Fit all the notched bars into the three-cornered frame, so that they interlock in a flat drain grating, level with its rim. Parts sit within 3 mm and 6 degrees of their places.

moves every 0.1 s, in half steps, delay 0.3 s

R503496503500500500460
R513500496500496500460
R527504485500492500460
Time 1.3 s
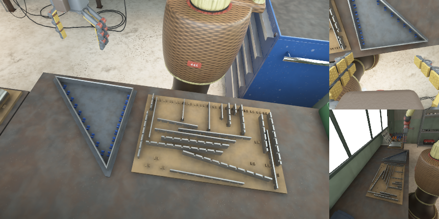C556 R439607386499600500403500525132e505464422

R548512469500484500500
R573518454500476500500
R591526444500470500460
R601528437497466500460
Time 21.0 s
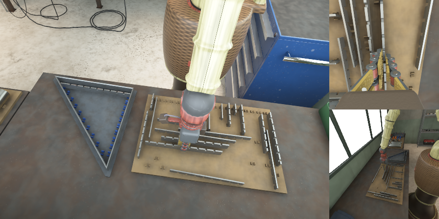C556 R526666320500600500487500401005e535502364

R486456511
R472466522
R452478536
R433484546
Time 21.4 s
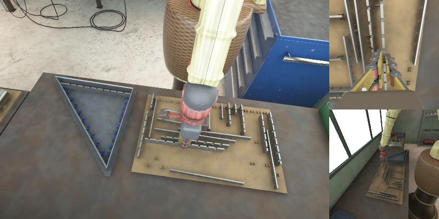C556 R526659320499600499487499401005e536496367

R415488559
R403492567500502500500
R399494571
R397494573501502501500
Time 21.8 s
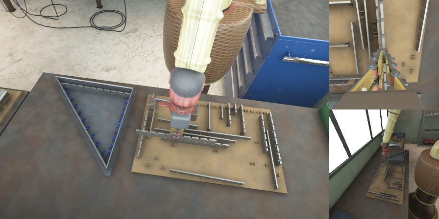C556 R517654326500600499488499401005e530491373

R397496573
R399496571501502501500
R398496570
R396496571500502503500
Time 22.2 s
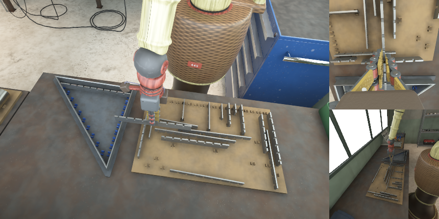C556 R495653340501600499486499401005e516489381

R396496571
R399494571501502501500
R400494570
R403496567
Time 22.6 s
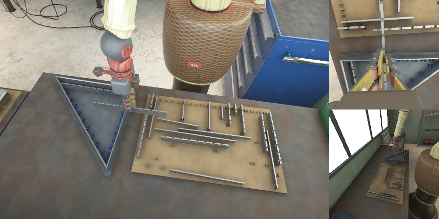C556 R472654355501600499485499401005e501490390

R415496559
R430498549500502503500
R447498535
R463498525
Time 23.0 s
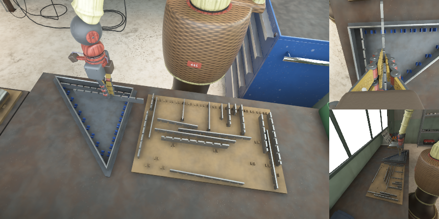C556 R450654370501600499485499401005e488492401

R477502517
R487506510501500501500
hold
R501498501
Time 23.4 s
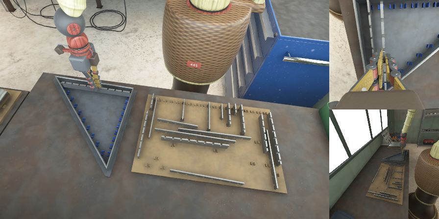C556 R437654379500600499484499401005e482494406

hold
hold
hold
hold
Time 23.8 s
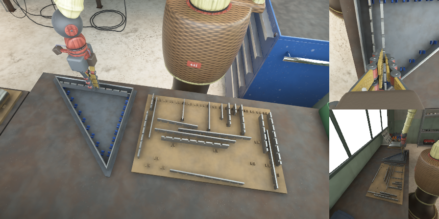C556 R435656380500600500484500401005e480496406

R506494500
hold
hold
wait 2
R501508501
